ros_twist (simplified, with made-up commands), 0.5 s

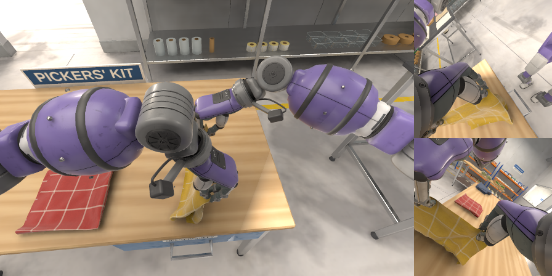R 445 -22 987, 1 27 -96, 2 96 27, 0, tips 16 34 124, 21 48 125, 4 48 124, -12 47 122. L 285 -20 985, 0 26 -96, 2 96 26, 0, tips 18 -48 121, 23 -60 127, 4 -53 125, -13 -49 122. Base. Head -5 52. Camera 124 -7 1382, 61 -5 -79, -9 -100 0

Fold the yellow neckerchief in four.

right_twist: {linear: {x: -0.005, y: -0.083, z: -0.077}, angular: {x: 0.11, y: 0.00, z: 0.00}}
right_gripper: {position: 0.000}
right_thumb: {thumb_x: 0.000, thumb_y: 0.000, thumb_z: 0.000}
right_index: {index_x: 0.000, index_y: 0.000, index_z: 0.000}
right_middle: {middle_x: 0.000, middle_y: 0.000, middle_z: 0.000}
right_ring: {ring_x: 0.000, ring_y: 0.000, ring_z: 0.000}
left_twist: {linear: {x: -0.004, y: -0.083, z: -0.077}, angular: {x: 0.13, y: 0.00, z: 0.00}}
left_gripper: {position: 0.000}
left_thumb: {thumb_x: 0.000, thumb_y: 0.000, thumb_z: 0.000}
left_index: {index_x: 0.000, index_y: 0.000, index_z: 0.000}
left_middle: {middle_x: 0.000, middle_y: 0.000, middle_z: 0.000}
left_ring: {ring_x: 0.000, ring_y: 0.000, ring_z: 0.000}
cmd_vel: {linear: {x: 0.000, y: 0.000}, angular: {z: 0.000}}
head: {pan: 0.00, tilt: 0.00}
